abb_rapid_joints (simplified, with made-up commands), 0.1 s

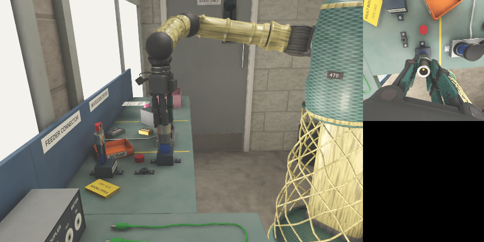R joints 105 47 71 92 100 82 105, 811 -283 167, -1 0 -100, -89 -46 1, 25. Torso joints 689. Base. Camera 1304 413 449, -60 -73 -33, -77 64 -3
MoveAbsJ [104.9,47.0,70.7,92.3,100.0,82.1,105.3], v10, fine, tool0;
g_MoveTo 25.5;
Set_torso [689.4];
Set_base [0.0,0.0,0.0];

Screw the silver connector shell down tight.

MoveAbsJ [105.1,46.9,70.4,92.2,100.3,81.9,110.0], v20, fine, tool0;
g_MoveTo 0.0;
